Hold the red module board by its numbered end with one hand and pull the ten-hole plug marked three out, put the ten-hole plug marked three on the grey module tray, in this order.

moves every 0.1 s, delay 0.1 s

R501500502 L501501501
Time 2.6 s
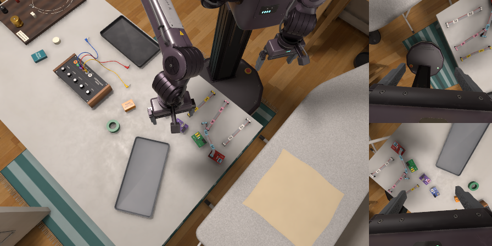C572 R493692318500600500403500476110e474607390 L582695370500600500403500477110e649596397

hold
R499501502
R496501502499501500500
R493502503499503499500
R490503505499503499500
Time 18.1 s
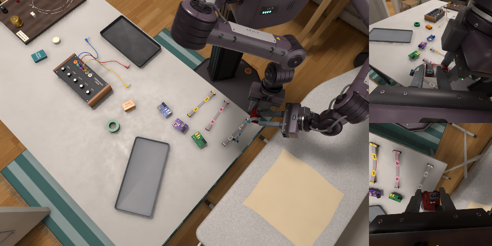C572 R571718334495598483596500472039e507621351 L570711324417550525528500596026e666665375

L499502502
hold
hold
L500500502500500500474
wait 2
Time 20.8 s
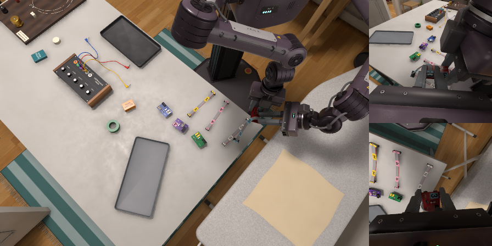C572 R571718334495598483596500472039e507621352 L569710324417550524528502596016e667665375

L500498502502500500500
L501498504493500503500
L502498504489500504500
L501498504490500503500
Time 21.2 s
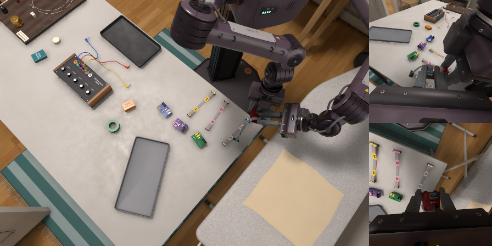C572 R571718334495598482596500472039e507621352 L569710324417550525528499596016e666664374

L500498502497500501500
L499498501505501499500
L499497501508501498500
L499497501507500498500
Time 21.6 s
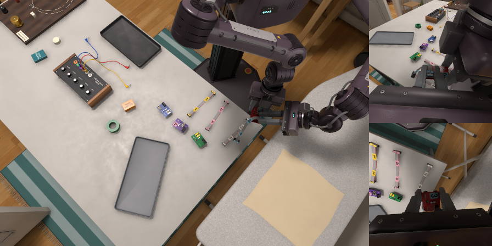C572 R571718334495598482596500472039e507621352 L569709324417550523528504596016e667665375

L501498502502500500500
L502497502498500501500
L501498502497500501500
hold
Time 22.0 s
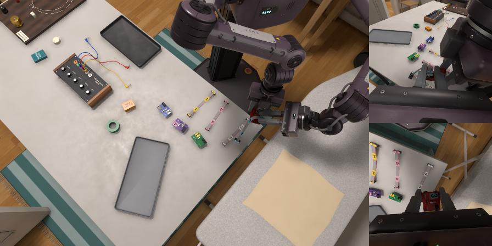C572 R571718334495598483596500472039e507621351 L569707324417550525529499596016e666664374

L500501501
hold
hold
hold
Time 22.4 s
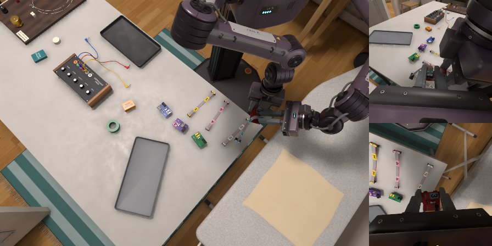C572 R571718334495598483596500472039e507621351 L569707324417550525529500596016e667664375

R501501503 L503498500
R501502504 L507494498
R502503506 L513489496
R503504508 L517484496
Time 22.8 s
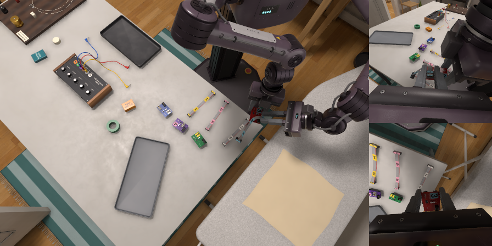C572 R571719335495598483596500472039e507621351 L571705323417550525529501596016e667663375

R503504510 L521478498
R503504510 L525476503500499500500
R502504509 L532478507500495499500
R501505508500502500500 L539483509501491498500
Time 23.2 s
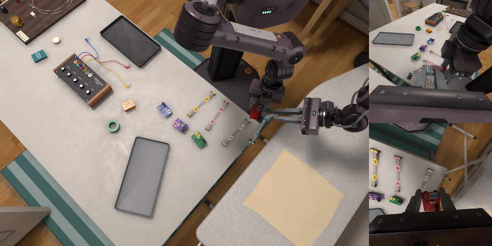C572 R572720339495598483596500472039e509622351 L581696323417550523527501596016e672657377

R497507501500509500500 L546490510500487498500
R492509491500516500500 L551496510500484498500
R486511481500524500500e498505498 L554499510501482498500e541505545
R481512475500530500500e497506498 L553499510501482497500
